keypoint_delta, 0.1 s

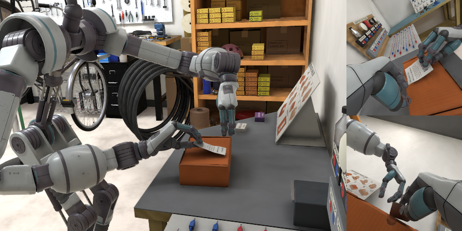R 51 477 1102, 92 38 5, 38 -93 1, 0, tips 22 50 153, 31 66 155, 6 68 154. L 164 459 1161, 0 100 -2, 2 2 100, 20, tips 21 -37 154, 30 -78 155, 6 -78 154. Base. Camera 591, -2 32 95, 100 6 0

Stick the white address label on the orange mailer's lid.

R496503496499502509503493507t501511496i499492497m500497499 L471504456501500506501500497t500500500 B500500500
